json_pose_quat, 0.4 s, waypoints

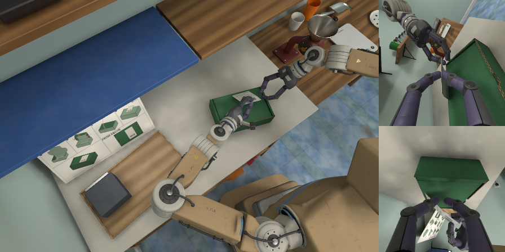R 509 13 961, 3 64 -77, -100 4 0, 8, tips 0 -13 146, 0 12 146. L 477 95 993, 47 -83 -31, -52 2 -86, 0, tips 0 7 146, 0 -7 146. Base. Camera 126 477 1874, 36 -13 -93, -34 -94 0
{"right": {"position": [0.509, 0.013, 0.961], "rotation": [0.246, -0.650, 0.679, 0.237], "gripper": 0.008, "thumb": [0.000, -0.013, 0.146], "index": [0.000, 0.012, 0.146]}, "left": {"position": [0.477, 0.095, 0.993], "rotation": [0.018, -0.376, 0.715, -0.589], "gripper": 0.000, "thumb": [0.000, 0.007, 0.146], "index": [0.000, -0.007, 0.146]}, "base": [0.000, 0.000, 0.000]}

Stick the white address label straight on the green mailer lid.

{"right": {"position": [0.535, 0.024, 0.969], "rotation": [0.246, -0.650, 0.679, 0.236], "gripper": 0.014, "thumb": [0.000, -0.015, 0.146], "index": [0.000, 0.014, 0.146]}, "left": {"position": [0.469, 0.095, 0.976], "rotation": [-0.012, -0.401, 0.716, -0.571], "gripper": 0.001, "thumb": [0.000, 0.004, 0.144], "index": [0.000, -0.004, 0.145]}}
